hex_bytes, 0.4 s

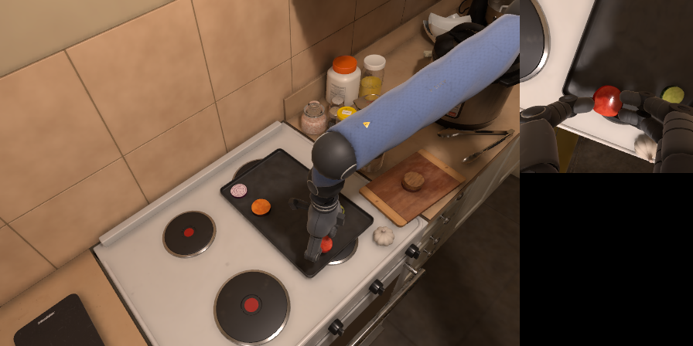R 77 877 497, -1 100 1, 46 0 89, 37, tips 0 -30 159, 15 29 160, -15 30 160. Base. Camera 1836, -7 76 65, 100 10 0

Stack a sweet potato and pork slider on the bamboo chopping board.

68DACB6C1803805975C85800800800800800800800800800800800800
